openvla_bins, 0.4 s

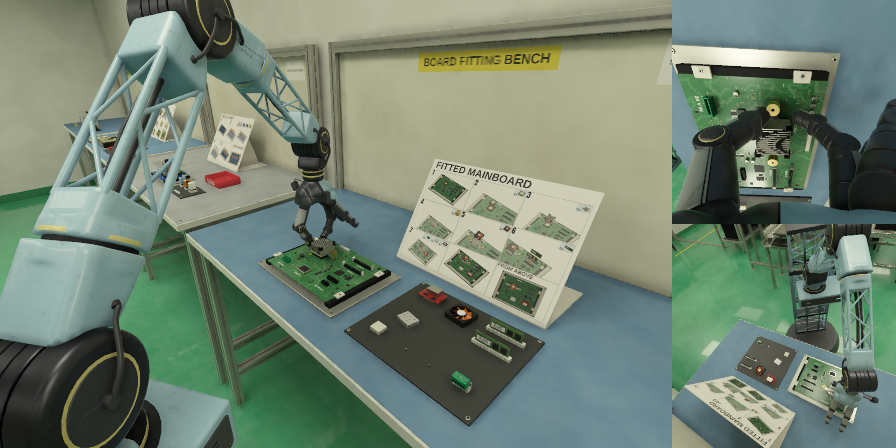R -55 36 1077, 4 91 40, 77 -29 57, 27, tips 0 -30 177, 30 125 157, 0 21 177, -30 123 158. Base. Camera 527, -5 -91 -41

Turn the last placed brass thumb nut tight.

108 128 131 128 128 128 37 128 131 128 128 128 128 128 130 129 128 128 128 128 128 128
